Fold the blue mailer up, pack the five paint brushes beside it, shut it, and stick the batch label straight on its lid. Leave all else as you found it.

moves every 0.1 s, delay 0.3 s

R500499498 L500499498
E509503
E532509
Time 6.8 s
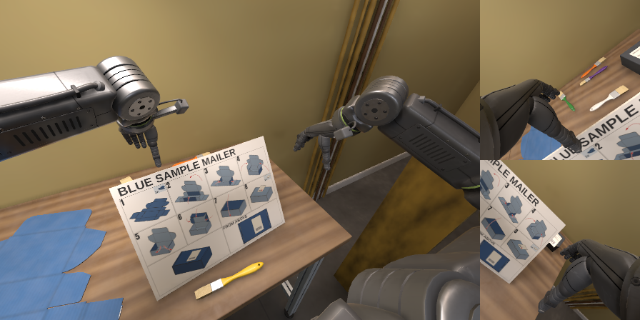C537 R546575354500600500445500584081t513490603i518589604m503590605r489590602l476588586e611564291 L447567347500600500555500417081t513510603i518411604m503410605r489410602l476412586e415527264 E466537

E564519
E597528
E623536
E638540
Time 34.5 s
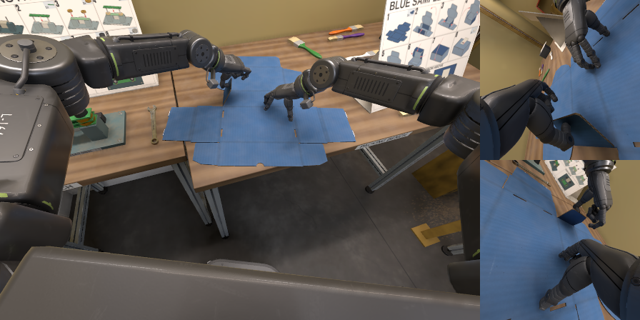C557 R531613370499600502419498558079t512492604i518583606m503584604r490586602l477584588e592552298 L494601391502595530410516458029t513489591i513432591m505463562r492466555l482467550e423546316 E506557

L515495452491487492500
L521503440488484491500
L524507435487483490500
L524507434487482489500
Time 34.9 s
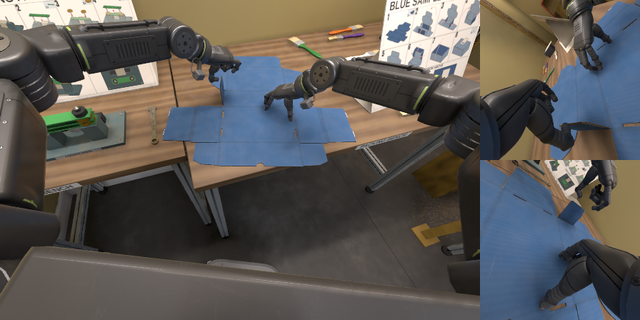C557 R531613370499600502419498558079t512492604i518583606m503584604r490586602l477584588e592552298 L489593384504596527414517451029t513489591i513432591m505463562r492466555l482467550e414537312 E506557

L524507435488482489500
L524507435488482489500
L524507436488483489500
L522509437488483489500e501521504
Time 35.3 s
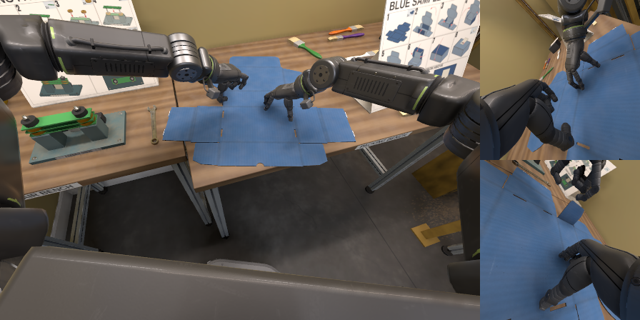C557 R531613370499600502419498558079t512492604i517583606m503584604r490586602l477584588e592552298 L496595365510598516426518435029t513489591i513432591m505463562r492466555l482467550e411533309 E506557

L521513440489484489500e508522507
L519522449491488492500
L516532460494493495500
L512539471497497498500
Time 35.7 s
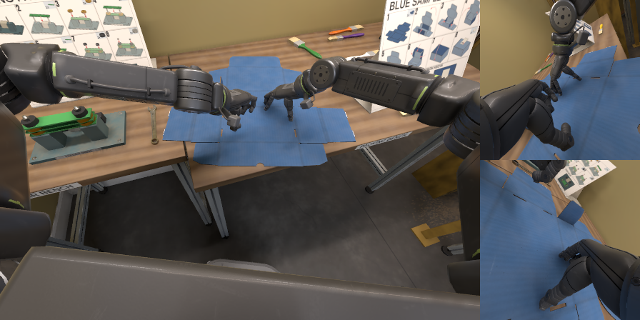C557 R531613370499600502419498558079t512492604i517583606m503584604r490586602l477584588e592552298 L504597342521598506445517418029t513489591i513432591m505463562r492466555l482467550e409540310 E506557

L508540479
L505533488
L502524495e506515501
L501514502
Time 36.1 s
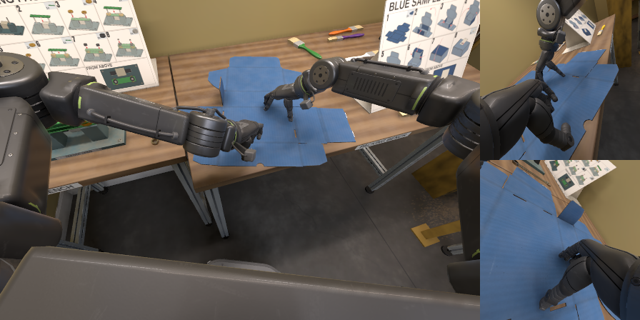C557 R531614370499600502419498558079t512492604i517583606m503584604r490586602l477584588e592552298 L510609326528596501455514411029t513489591i513432591m505463562r492466555l482467550e414554313 E506557

L500506507
L500502509
L500501509
L500501507t499499500
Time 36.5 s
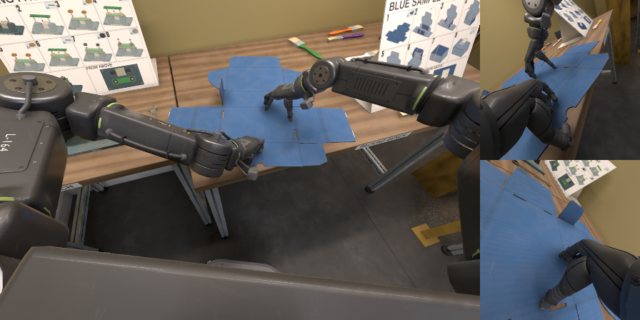C557 R531613370499600502419498558079t512492604i517583606m503584604r490586602l477584588e592552298 L511616324528596501455514411029t513489591i513432591m505463562r492466555l482467550e416557313 E506557

Lt499499500
hold
hold
L500498503505498497500t497497499
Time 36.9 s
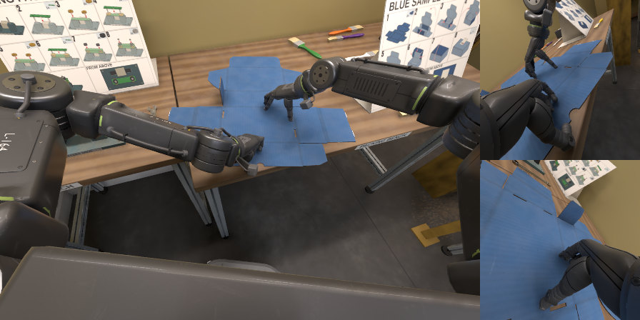C557 R531613370499600502419498558079t512493604i517583606m503585604r490586602l477584588e592552299 L511616326528596500455513411030t515491591i513432591m505463562r492466555l482467550e416557313 E506557

L499496503509497495500
L499493502514496493500t496496499
L499490502516496491500
L498488501518495490500t496495498e494519493
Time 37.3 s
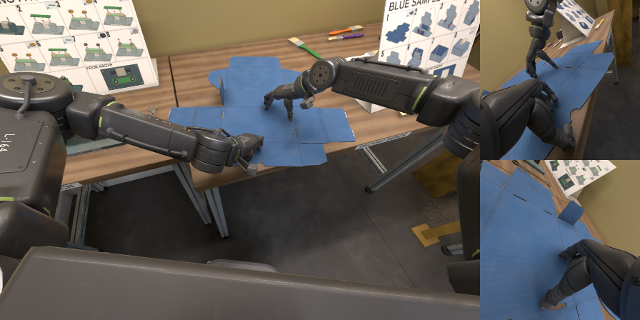C557 R531613370499600502419498558079t512493604i517583606m503585604r490586602l477584588e592552299 L511616326530595505457518411031t515491591i513432591m505463562r492466555l482467550e415559313 E506557

L498487501519495489500t496495497
L498485502519495490500t496494497
L499483503518495490500
L499481507515496492500
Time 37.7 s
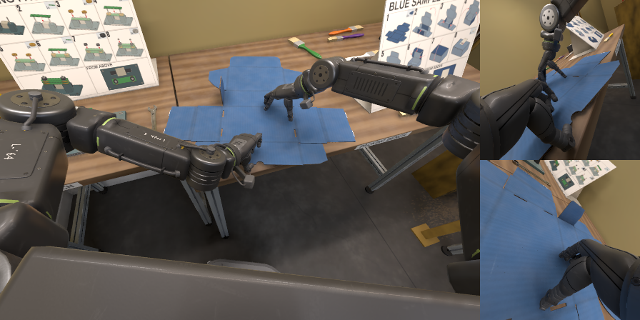C557 R531613370499600502419498558079t512493604i517583606m503585604r490586602l477584588e592552299 L510612327539589525465539415030t514491592i513432591m505463562r492466555l482467550e413565311 E506557

L500480508510497494500t500501500e498500499
L500477512t502503501e498491501
L500477517e497482503
L501480524496501503500t502502501
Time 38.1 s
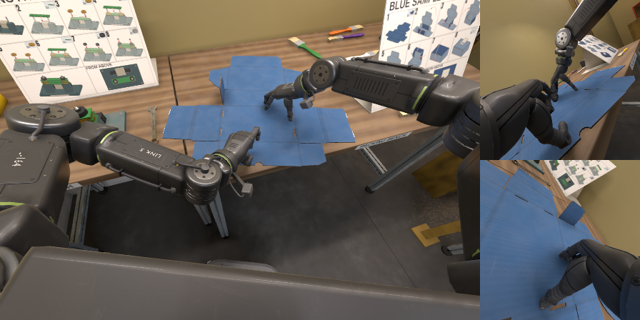C557 R531613370499600502419498558079t512493604i517583606m503585604r490586602l477584588e592552298 L510606328545579541473556422025t510485589i513432591m505463562r492466555l482467550e412569309 E506557

L502484530491503506500
L503489533486504508500
L503494535482505509500
L503499535480505510500e508461508
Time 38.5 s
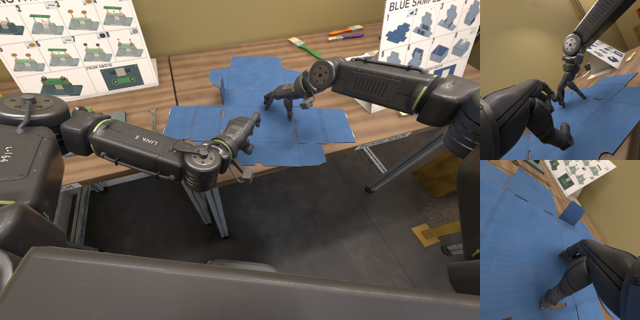C557 R531614370499600502419498558079t512493604i517583606m503585604r490586602l477584588e592552298 L510599336544581540472554421028t513489591i513432591m505463562r492466555l482467550e411562310 E506557

Re498504501 L503503535480506511500e514461508
L503508534481505510500e520467509
L503511533484504508500e520473508
L502514531489503505500e521487508
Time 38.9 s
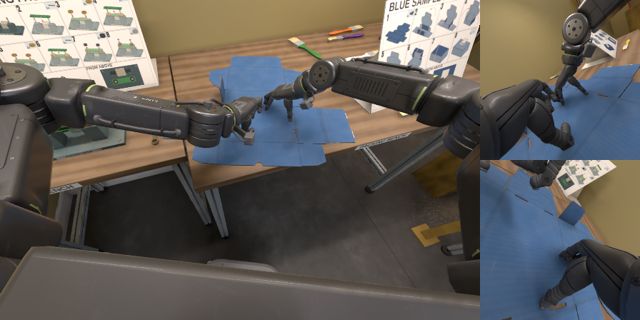C557 R531614370499600502419498559079t512493604i517583606m503585604r490586602l477584588e592552298 L511599347535592518462532413028t513489591i513432591m505463562r492466555l482467550e413549312 E506557

L501517527493502503500
L500513518497501502500
hold
hold
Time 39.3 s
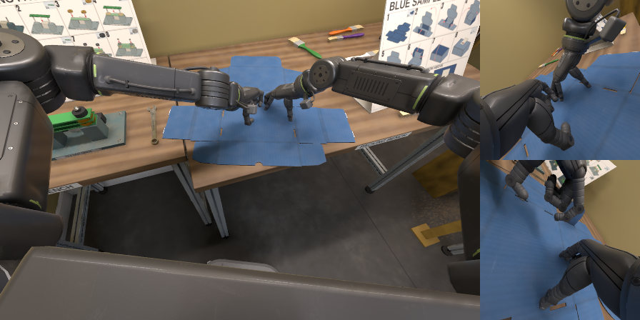C557 R531613370499600502419498559079t512493604i517583606m503585604r490586602l477584588e592551298 L511603357529596502456515412028t513489591i513432591m505463562r492466555l482467550e419543315 E506557

L500501500
hold
hold
hold
L498501477
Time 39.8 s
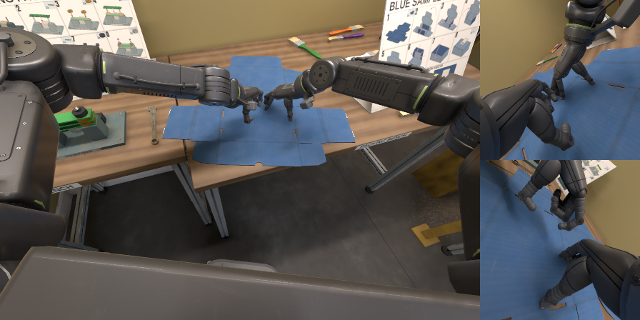C557 R531613370499600502419498559079t512493604i517583606m503585604r490586602l477584588e592551298 L511605359528596501455514412028t513489591i513432591m505463562r492466555l482467550e421543315 E506557

L496501454
L494500438500501500500e481505492
L494500434e482506492
L496507438e488511495
L498516446499501500500e494518498
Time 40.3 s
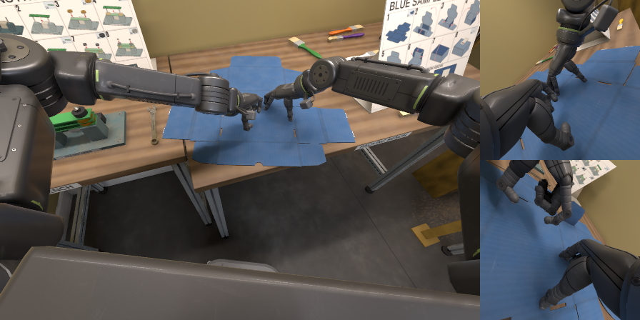C557 R531613370499600502419498558079t512493604i517583606m503585604r490586602l477584588e592551298 L510605347528596501455514412028t513489591i513432591m505463562r492466555l482467550e416545313 E506557

Re498505500 L500523459e501520501
L502528472
L502525484
L501520493
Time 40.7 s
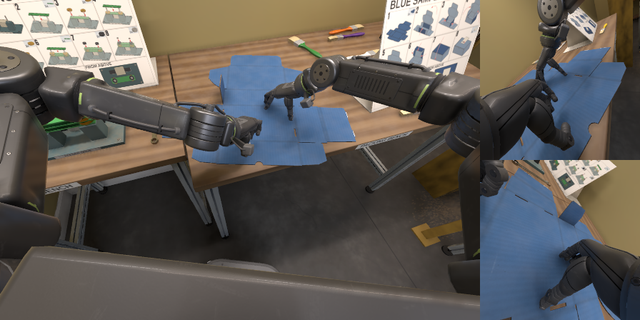C557 R531613370499600502419498558079t512493604i517583606m503585604r490586602l477584588e592551298 L509609328528596501455514412028t513489591i513432591m505463562r492466555l482467550e413549312 E506557

L500512501
L501506506
L501503509
L501503510
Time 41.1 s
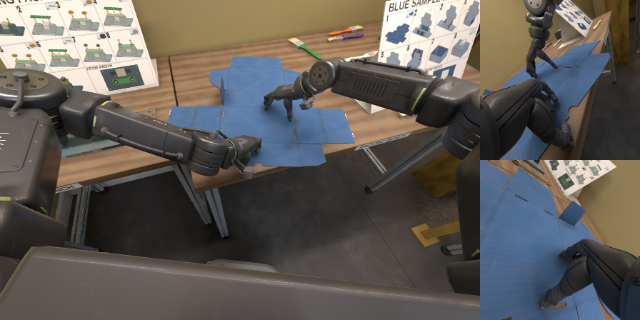C557 R531614370499600502419498558079t512493604i517583606m503585604r490586602l477584588e592552298 L509617324528596501454514412028t513489591i513432591m505463562r492466555l482467550e414556313 E506557

L501503508t498500500
hold
Lt496499499
hold
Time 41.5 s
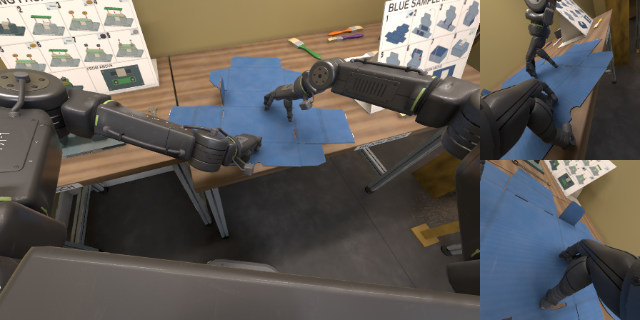C557 R531614370499600502419498559079t512493604i517583606m502586604r490586602l477584588e592552299 L509617327528596500454513412030t515490591i513432591m505463562r492466555l482467550e414556313 E506557

Lt495498499
Lt495497499
L500501503503499498500t495497499
L499498503508498496500t494497499
L498494502513497493500
L497491502516496491500t494496499e492517493
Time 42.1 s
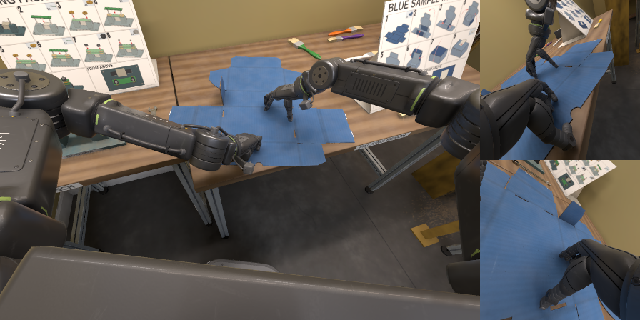C557 R531614370499600502419498559079t512493604i517583606m502586604r490586602l477584588e592553299 L509617327528596500454514412030t515490591i513432591m505463562r492466555l482467550e414556313 E506557

L497489502518495490500
L498487501519495490500t496496498
L498485502518495489500
L498484503517495490500t497495497
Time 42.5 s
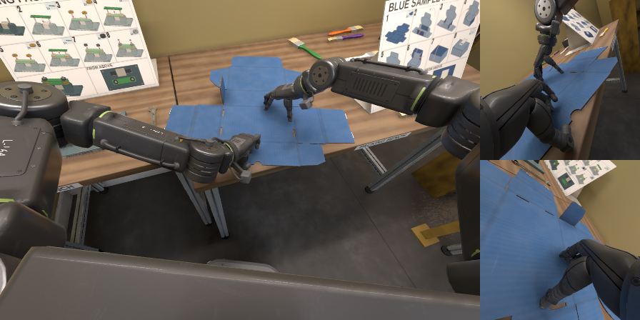C557 R531613370499600502419498559079t512494604i517583606m502586604r490586602l477584588e592552299 L509614327536592517460532414030t512490591i513432591m505463562r492466555l482467550e412561311 E506557

L498482505515496491500
L500480508512497493500
L500478513508498496500t499497498e498494500
L501477516t503502501e498485503
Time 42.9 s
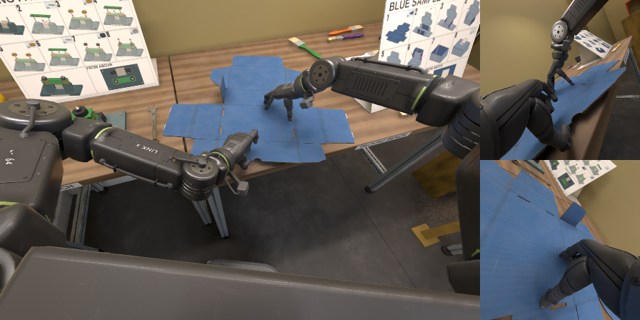C557 R531613370500600502419498559078t512494605i517583606m502587604r490586602l477584588e592552299 L508608328545582537470552420028t511489590i513432591m505463562r492466555l482467550e410568308 E506557

L501478521499500501500t503504501e499478504
L502481527493502504500e499469505
L503487531488503507500
L504491534484505509500t501501500
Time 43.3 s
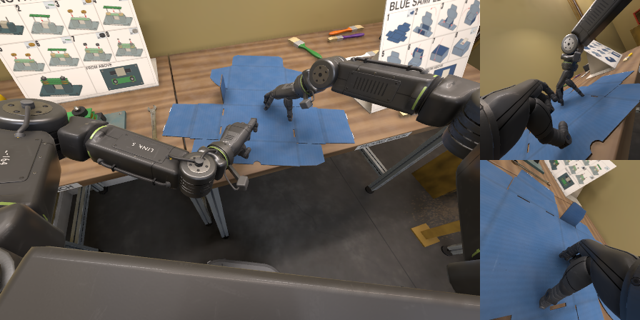C557 R531613370499600502419498559079t513494604i517583606m502586604r490586602l477584588e592552298 L508601332547577543473559424026t511486590i513432591m505463562r492466555l482467550e409566308 E506557

L504497535482505510500
L504501535480506511500
L504506534481505511500e519461509
L504509533482505510500
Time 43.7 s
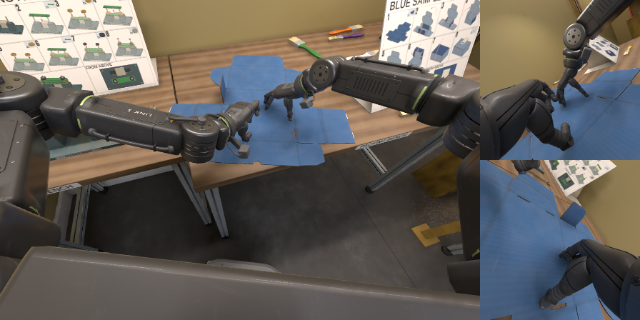C557 R531613370499600502419498559079t513494604i517583606m502586604r490586602l477584588e592552298 L509597344540588526464541416028t513489590i513432591m505463562r492466555l482467550e410552310 E506557

L503513531486503507500
L502516529491502504500
L501515523496501502500
L500510514
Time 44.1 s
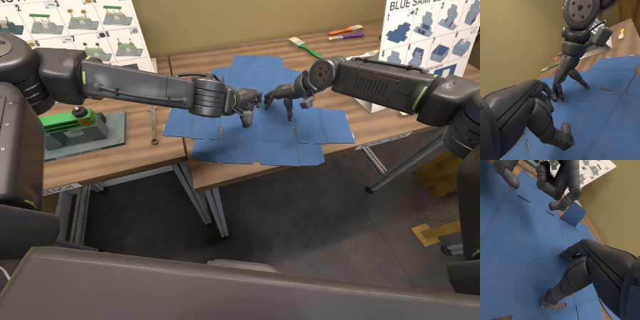C557 R531613370499600502419498559079t513494605i517583606m502586604r490586602l477584588e592552298 L510601354530595504455518412028t513489590i513432591m505463562r492466555l482467550e417540313 E506557

L500505505500500501500
hold
hold
hold
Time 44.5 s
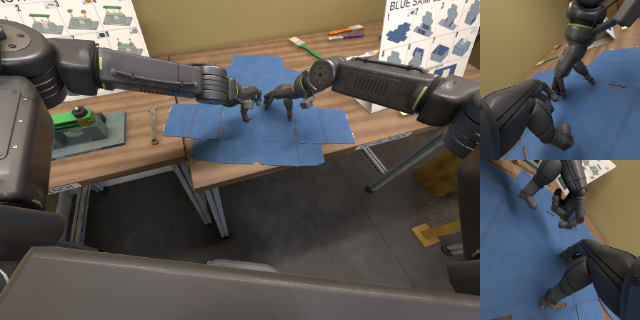C557 R531613370499600502419498559079t513494605i517583606m502586604r490586602l477584588e592552298 L510605360528596500454514412028t513489590i513432591m505463562r492466555l482467550e420540315 E506557

hold
hold
hold
L501501500
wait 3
L504495474
L509491449500501500500e490497496
L515489433500502500500e495499498
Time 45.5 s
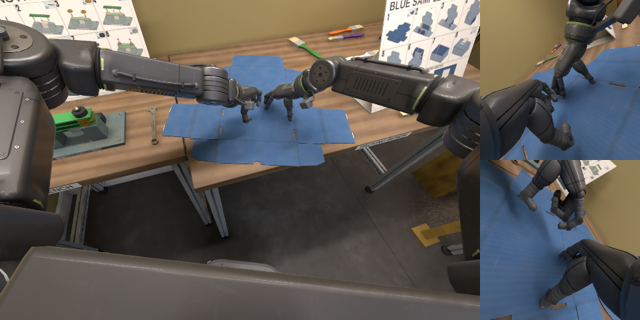C557 R531613370499600502419498559079t513494605i517583606m502586604r490586602l477584588e592552298 L510605360528596501454514412028t513489590i513432591m505463562r492466555l482467550e421541315 E506557

L522491432501502499500e508502503
L537498440503501498500e527510511
L550505449506499496500e545520516
L559511458508498495500e560530517
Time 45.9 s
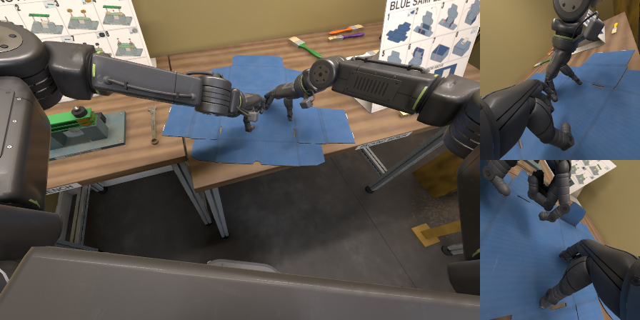C557 R531613370499600502419498559078t512494605i517583606m502586604r490586602l477584588e592552298 L514602344528596501453514413028t513489590i513432591m505463562r492466555l482467550e419541314 E506557

Re499507500 L559516464509497494500e564535512
L546524475510497493500e554539505
L530531486511497492500e536540500
L514529495512497492500
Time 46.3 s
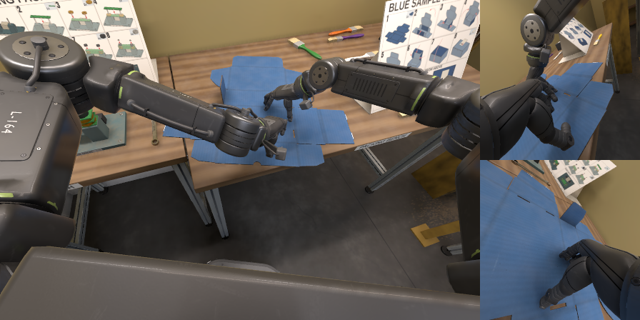C557 R531614370499600502419498559079t512494605i517583606m502586604r490586602l477584588e592552298 L527604328531595507454521414028t513489590i513432591m505463562r492466555l482467550e432547319 E506557

L504523500512497493500
L500513506510497494500
L499505510507498496500
L499497510505499497500
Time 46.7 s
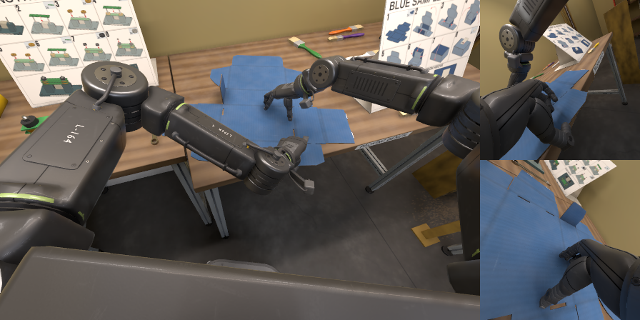C557 R530613370499600502419499559078t513494605i517583606m502587604r490586602l477584588e592552298 L540613322539590521461537416028t513489590i513432591m505463562r492466555l482467550e447562319 E506557

L499491507505499497500
L498487505506498496500e494504499
L496486505507498496500e491511497
L496490505505498497500t499499500
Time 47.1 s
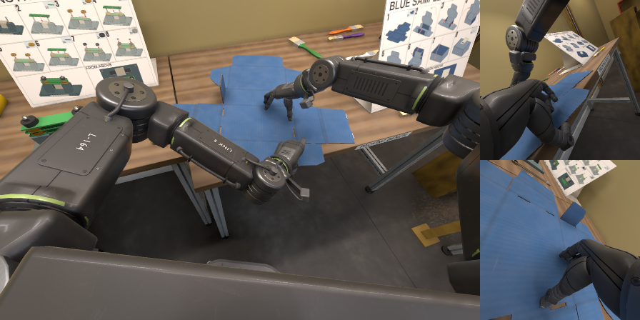C557 R530613370499600502419498559078t513494605i517583606m502587604r490586602l477584588e592552298 L541614325543585530464546419029t513489590i513432591m505463562r492466555l482467550e446564319 E506557

hold
Lt497498499
Lt496497499
Lt495496499
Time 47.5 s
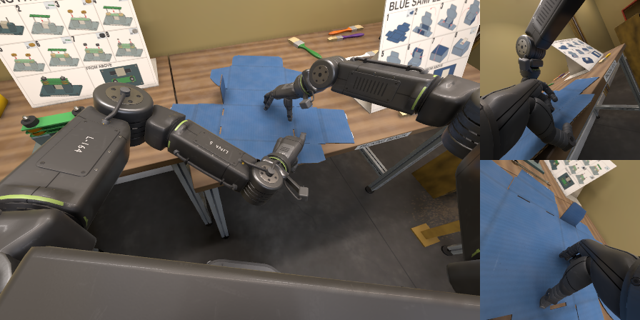C557 R530613370500600502419499559078t512494605i517583606m502587604r490586602l477584588e592552299 L540611326545582536468553421030t515491591i513432591m505463562r492466555l482467550e444567318 E506557

Lt495496498
L495498503502500499500t494496498
L489494505504499498500t494496498
L481489508505498497500t494496498
Rt500501500 L475486512505498497500e475492499
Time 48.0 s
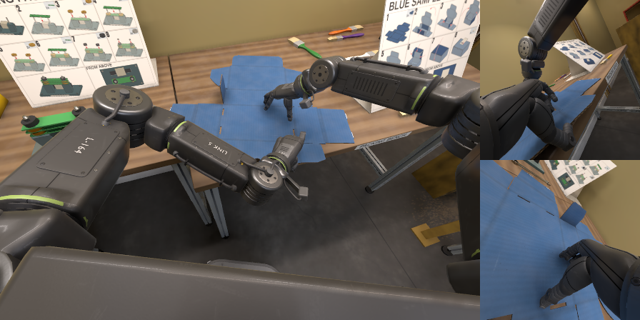C557 R530613370500600502419499559078t512494605i517583606m502587604r490586602l477584588e592552299 L540610327546581537469553421030t515491591i513432591m505463562r492466555l482467550e444567318 E506557

Ri501501500 L470486515t493495498e468486499
Rt501501500i501500500m501497501 L467487517e464484497
L466488518e461482495
Rt501499500i501500500 L466488519500500501500t494496498e460481493
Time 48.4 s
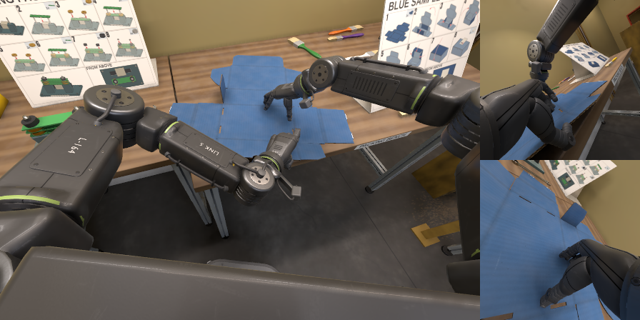C557 R530613370500600502419499559077t512496605i517583606m503588604r490586602l477584588e591552299 L534606328548577542472558424029t514490591i513432591m505463562r492466555l482467550e436566318 E506557

Rt501497500 L467488519498501502500e460478491
Rt501496500 L467489521495502504500t494497498e460474489
Rm501497501 L470491524492503506500e463471488
Ri500501500 L474492528489503508500e471466490
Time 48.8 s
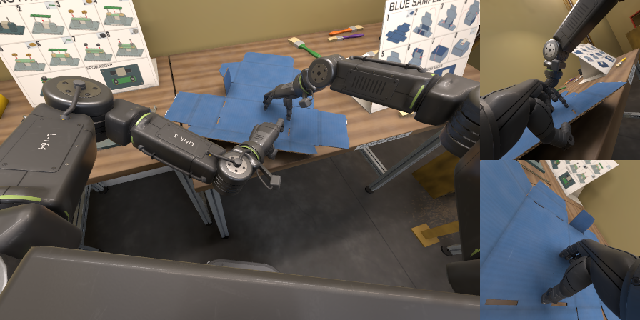C557 R530613370501600501419500559075t512499605i517584606m502588604r490586602l477584588e591552299 L524603332548577542472559424028t513488591i513432591m505463562r492466555l482467550e427561317 E506557

Re502505498 L481494533485504510500t496499499e483460492
Rt501495499 L489496537481505511500t498500499e496454496
L496499539479506512500t500500499e513451501
L501504539479506512500t501500500
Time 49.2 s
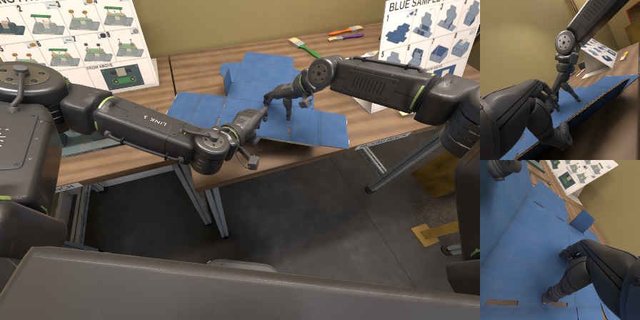C557 R531614370501600501419500559075t512499606i517585606m502588604r490586602l477584588e592552299 L513600340543584532466549420026t510487590i513432591m505463562r492466555l482467550e414549313 E506557

Rt501497499i500499500 L504510539482505510500t501501500
Rt501498500 L504515536488503507500
Rm501497501 L503514529
L502510518t500500499
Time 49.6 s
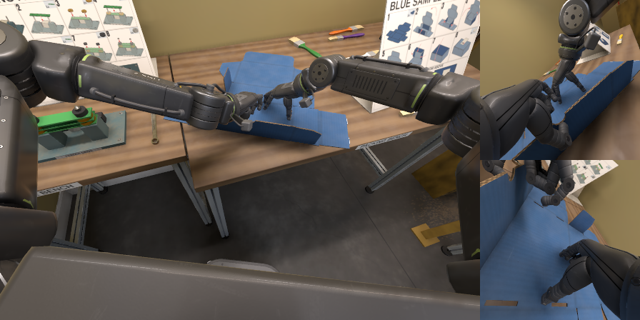C557 R530613370500600501419500558075t512498606i517585606m502588604r490586602l477584588e592551299 L511601352532594508455523414027t511488590i513432591m505463562r492466555l482467550e420533314 E506557

Rt501497499
Rm501497501 L500502503500500500500
Rt501496499
hold
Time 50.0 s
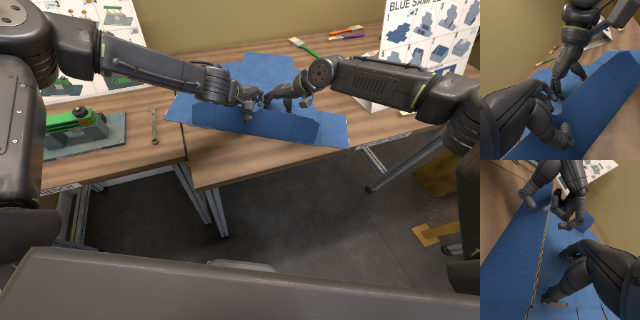C557 R530613370501600501419500558075t512498606i517585605m502588604r490586602l477584588e591551299 L511605360528596500452514413028t513489590i513432591m505463562r492466555l482467550e426532315 E506557

Ri500501500 L500501502500501500500
L497500506500507501500
L495499511500512501500t498500500e507486498
L495501516500513500500t497500500e514484499
L498503519500510499500e524484501
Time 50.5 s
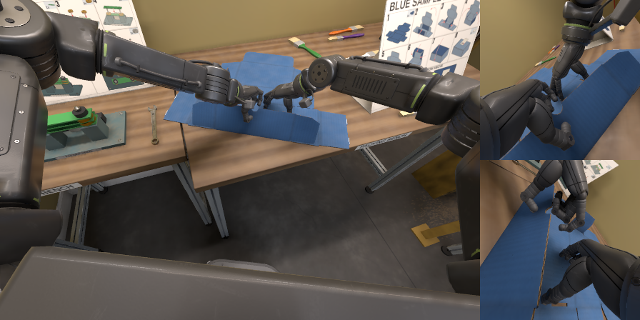C557 R530613370501600501419500558076t512498605i517585605m502588604r490586602l477584588e592551299 L511605360528596500452514413028t514489590i513432591m505463562r492466555l482467550e426531315 E506557

L500503516501506499500t497499499e521488501
L501501511e513492500
Lt495497499e506499501
Ri500499500
